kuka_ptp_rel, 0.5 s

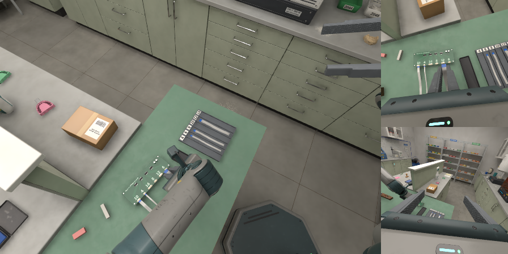R joints 51 11 -30 141 -131 88 23, 501 76 491, 47 84 -29, 87 -48 2, 128. L joints 22 85 -56 136 32 -74 -79, 415 504 115, 37 29 -88, 61 -79 0, 14. Torso joints 863. Camera 216 502 816, 45 -15 -88, -27 -96 3

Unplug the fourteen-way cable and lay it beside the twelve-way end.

R: PTP_REL {A1 0.06, A2 0.00, A3 0.03, A4 0.18, A5 0.00, A6 0.14, A7 0.15}
L: PTP_REL {A1 11.07, A2 -20.57, A3 -0.81, A4 -5.56, A5 0.06, A6 -19.87, A7 -0.96}
L: GRIP(4.2)
